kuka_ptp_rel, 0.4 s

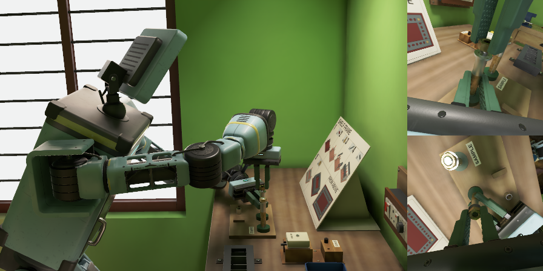R joints 119 -5 -77 59 -96 101 166, 558 63 128, 0 1 -100, -98 21 0, 18. L joints 60 38 -40 110 -105 34 -24, 555 68 60, 49 -84 -25, -86 -51 1, 15. Torso joints 386. Base. Camera 500 -1390 662, -8 97 -25, 100 7 -4

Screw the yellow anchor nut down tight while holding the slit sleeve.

R: PTP_REL {A1 -0.09, A2 0.09, A3 0.06, A4 0.18, A5 0.04, A6 -0.14, A7 0.26}
R: GRIP(29.0)
L: GRIP(0.0)
